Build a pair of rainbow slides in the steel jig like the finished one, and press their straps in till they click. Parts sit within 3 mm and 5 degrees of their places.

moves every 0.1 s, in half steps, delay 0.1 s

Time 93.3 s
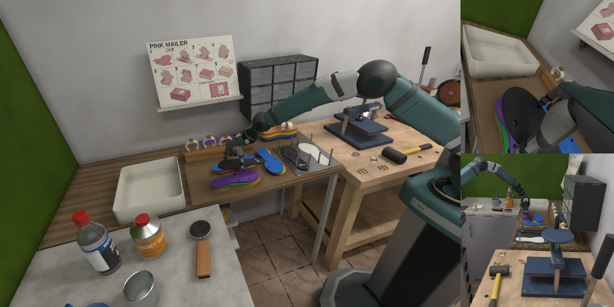C532 R500634447488598486428501570055t515499626i515594627m506545563e598536399

R625472535496524500500
R626474536495526503500
R626476536495526503500
R625478535495528503500
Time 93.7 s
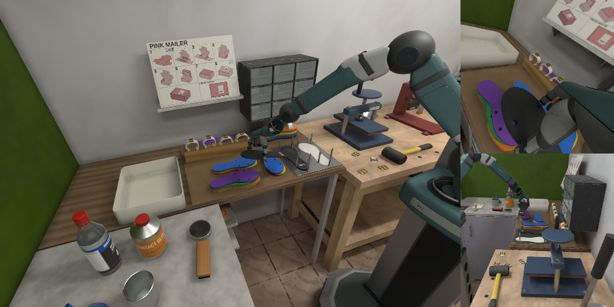C532 R526628454482597485442502581055t515499626i515594627m506545563e613523397

R624480536495528503500
R625482537498528504500
R626484539498530505500
R627486538498532505500
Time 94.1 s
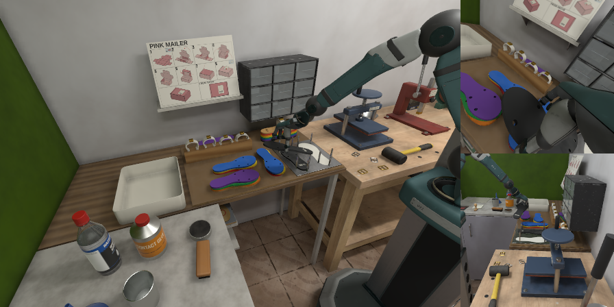C532 R551624460475596487460502591055t515499626i515594627m506545563e627515394

R630488539498534505500
R630490539499536507500
R627492538499536507500
R606494532501530506500t502524501
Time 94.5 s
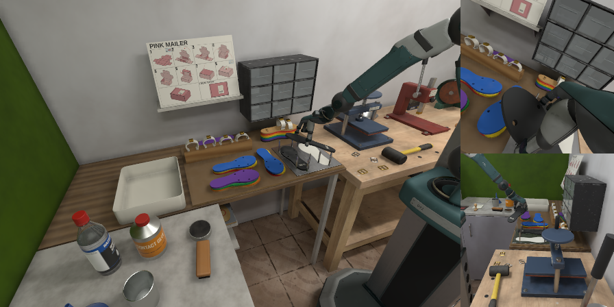C532 R577621467467594494484501599055t515499626i515594627m506545563e639510390

R577496526502522503500
R544498517501512502500
hold
hold
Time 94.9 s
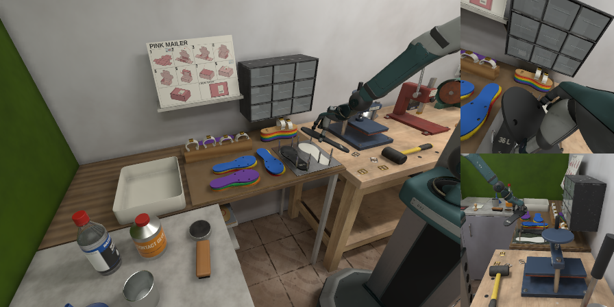C532 R590620471464593499497500600055t516499626i515593627m506545563e642510388

hold
hold
hold
B502500496
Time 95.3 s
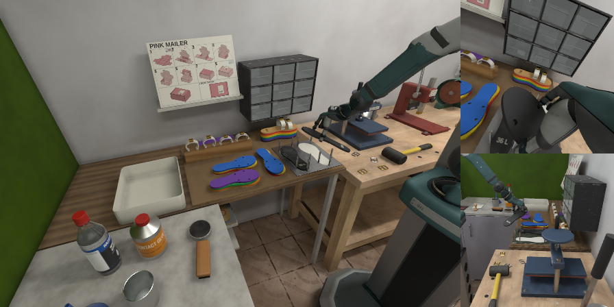C532 R591620472464593499497500600055t516499626i515593627m506545563e642510389

B508500485
B516500469
R498500501 B523499452
B529498440
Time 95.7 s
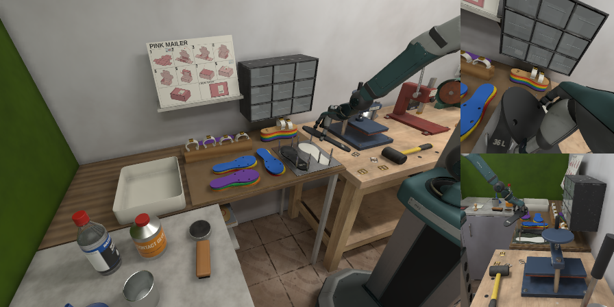C532 R593620474464593501503500600055t516499626i515593627m506545563e638510389

B533498432
B535498430
R500500500 B535498430
B533498435
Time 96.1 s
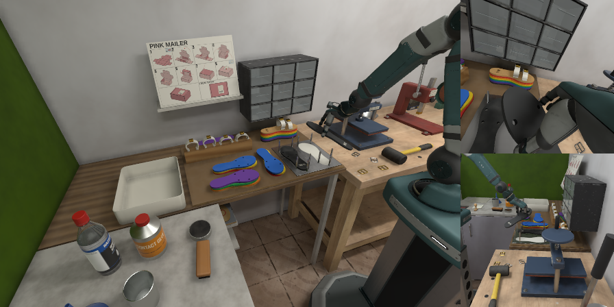C532 R601620483465593508523500597055t516499626i515593627m506545563e628510390

B528498444
R503498500 B522499457
R503498500 B514499473
B507500488
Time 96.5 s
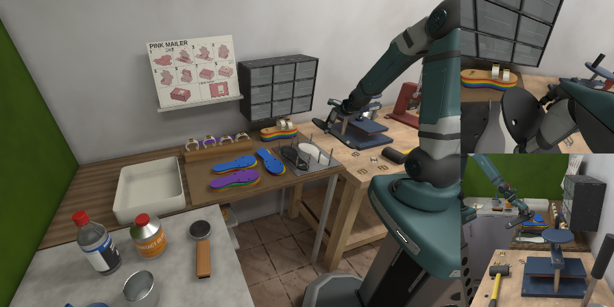C532 R608620489467593514538500593055t516499626i515593627m506545563e622510392

R500500500t500524500 B507500492
B516499486
B529499472
R496500499 B541498462
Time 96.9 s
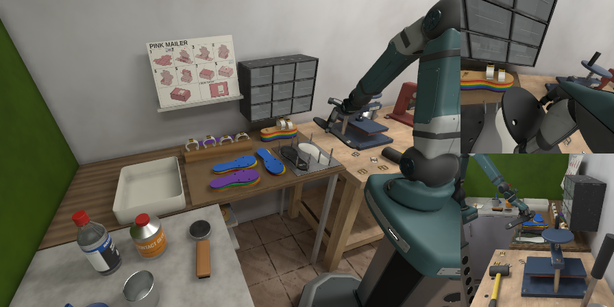C532 R609620490467593515542500591055t515499625i515593627m506545563e616510394

B551498453
B558497446
B562496441
B565496438
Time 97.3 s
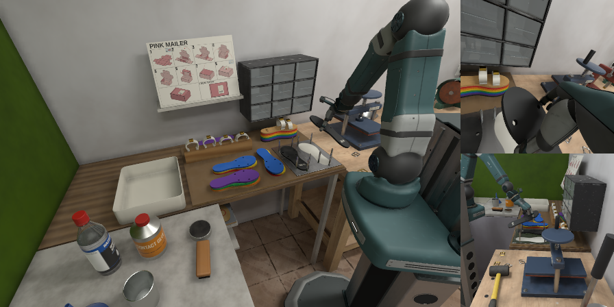C532 R605620496470593520555500584055t515499625i515593627m506545563e597510399

R502500501 B565496440
B563496442
B558497446
B550497454
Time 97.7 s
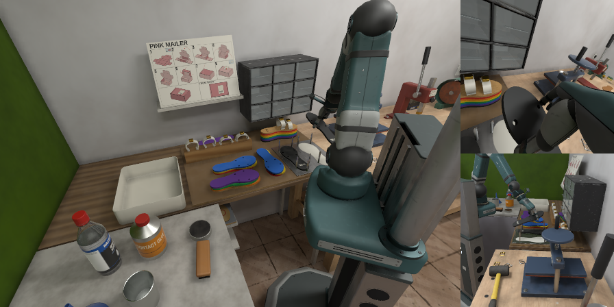C532 R602620503474593525569500572055t515499625i515593627m506545563e577510410

B540498462
B530499473
R502498498 B518499485
R500498500
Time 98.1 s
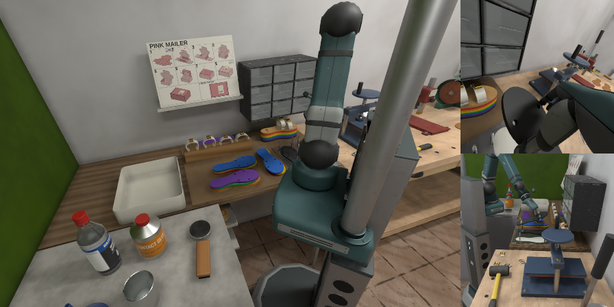C532 R600621508477593527576500565055t515499625i515593627m506545563e567510416

hold
hold
hold
hold
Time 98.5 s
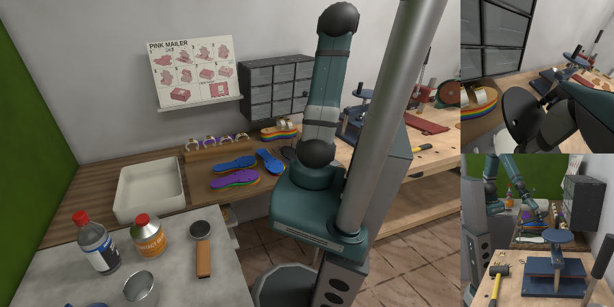C532 R600620508477593528576500565055t515499625i515593627m506545563e567510416

hold
hold
hold
hold
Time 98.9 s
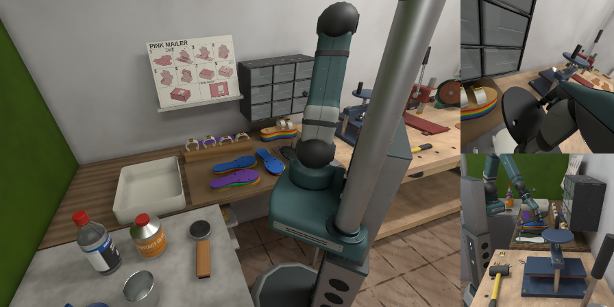C532 R600620508477593528576500565055t515499625i515593627m506545563e567510416

R500514500498498500500
R502528500498498498500
R504540503498496498500
R504544503498496498500
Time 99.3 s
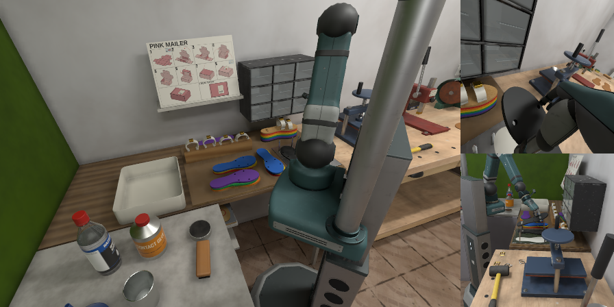C532 R601624508477594527576500566055t515499625i515593627m506545563e569511420

R502542500
R500540498
R500548498
R500560500
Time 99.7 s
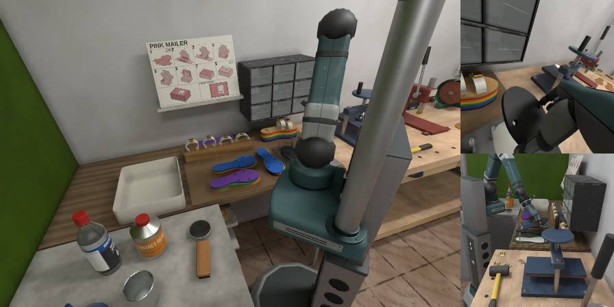C532 R601634508478594526575500566055t515499625i515593627m506545563e573515427

R500566500
R500564500
R500556500
R500548502502502502500
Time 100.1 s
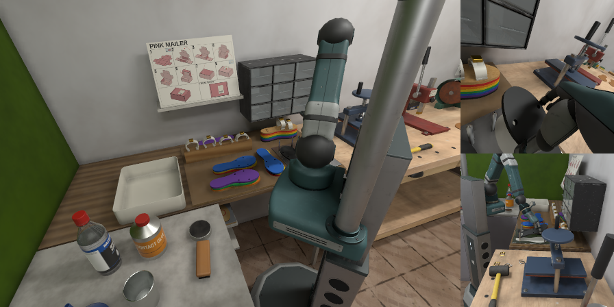C532 R601647508478594525575500567055t515499625i515593627m506545563e577521438

R499552504502504502500
R497558504504504503500
R498550502
R500534500t501518501i501483501
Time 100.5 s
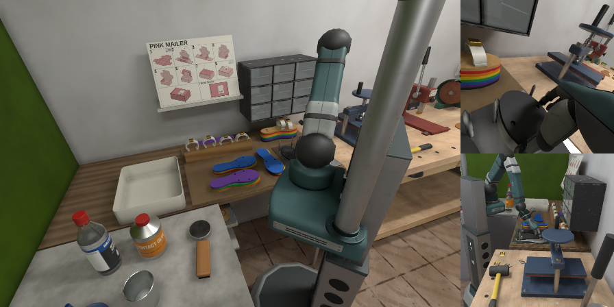C532 R600659509477593528576500565055t515500625i515594627m506545563e581529446

R500516498t500506501i500494501
Rt500499500i500501500
Rt500497500i500502500
Rt500495500i501503500
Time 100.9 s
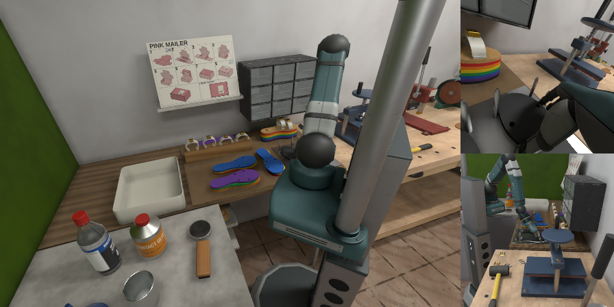C532 R600661509476593528576500565057t515498625i515597626m506545563e581530448

Rt500492499i501505499m500499505
Rt499492498i500507498m500499506
Rt499493498i500507498m500500506
R500500500t499494498i500506498m500500506
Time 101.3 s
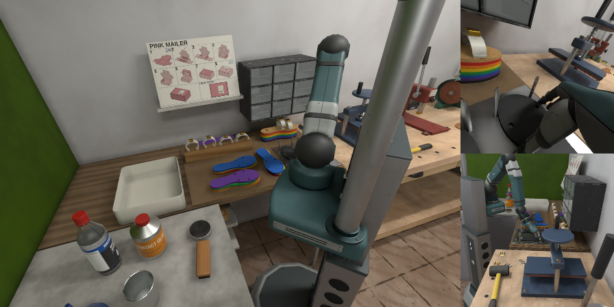C532 R600662509477593528576500565068t516490624i515603625m506544568e581531448

Rt499497499i500501500m500500505
Rt500501500i500499500m500500504
Rm500500502
Rt500502501
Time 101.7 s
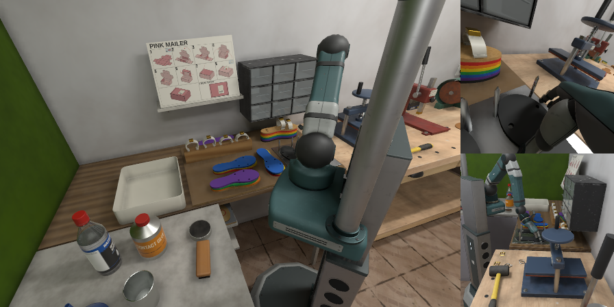C532 R600662509477593528576500565071t515488623i515604624m506544574e581531448

hold
hold
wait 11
R500480500
R500460500i500501500
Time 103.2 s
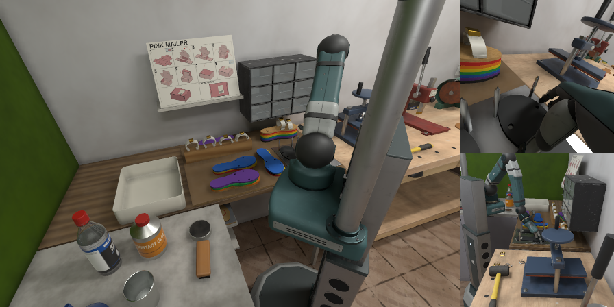C532 R600662509477593528576500565070t515489623i515604624m506544574e581530447

R500442498
R492436499498496498500t500499500
R462442500497484493500
R425454500496470487500
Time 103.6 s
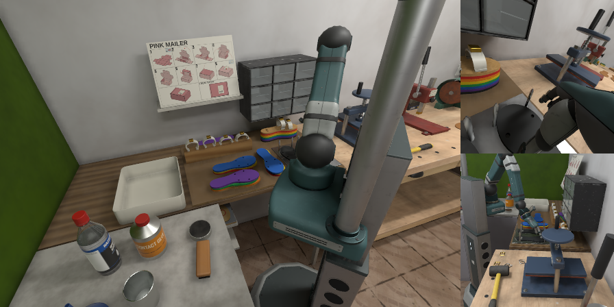C532 R597648509477594526573499569071t515488623i515605624m506544574e576521438

R394462501497456483500
R378468505495448479500
R369474509498444477500
R362476512498442477500
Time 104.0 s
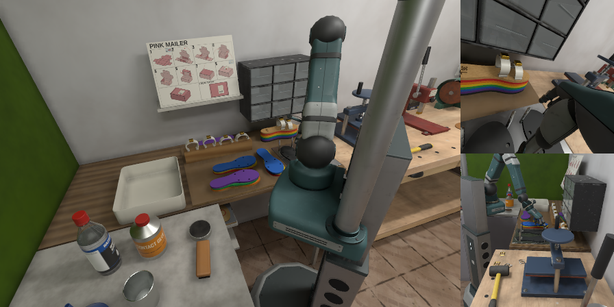C532 R577642509483597517548493587071t515488623i515605624m506544574e565516432

R360478516500440478500
R359482520500440478500
R358484524502442478500
R360486524503444480500
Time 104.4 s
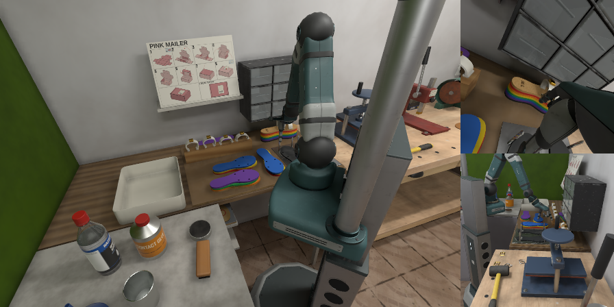C532 R550638512494599511505489599071t515488623i515605624m506544574e555514430

R366488525503448480500
R372488528505452483500
R372492530507454483500
R369494534507456483500
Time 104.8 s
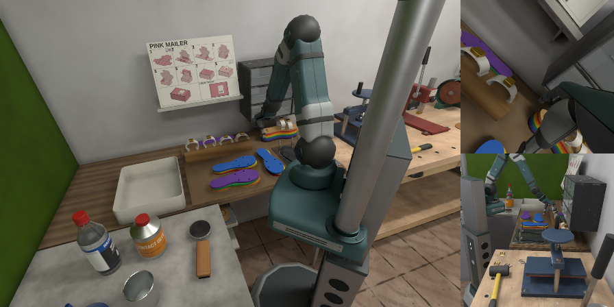C532 R524635518505599514467488594071t515488623i515605624m506544574e546517433

R367498535506456485500
R369500536508458485500
R375504535510462487500
R383506532510468489500
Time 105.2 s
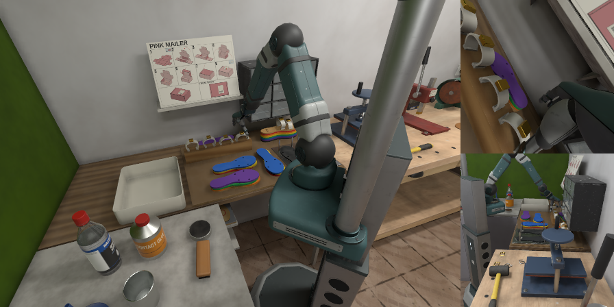C532 R498634526511597522439489578071t515488623i515605624m506544574e536522439

R390510529510470489500
R394514528509472491500
R389522525509474493500
R385528522511474494500
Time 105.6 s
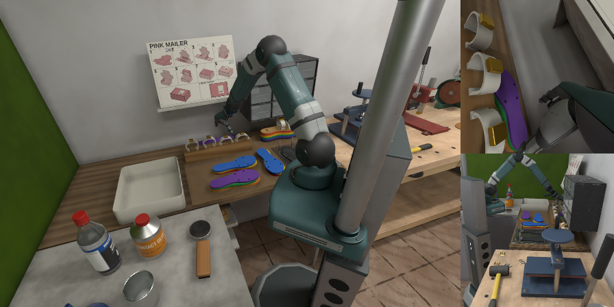C532 R476636533513594531423490563071t515488623i515605624m506544574e526531445

R402530517511478496500
R428524509509484497500
R459514502
hold
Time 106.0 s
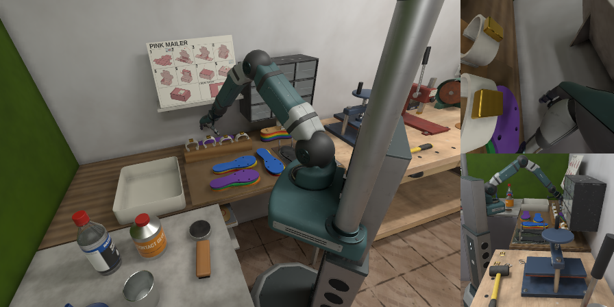C532 R458641536512592538414490550071t515488623i515605624m506544574e518539448

R496502497502500502500
hold
hold
R498516502496500497500
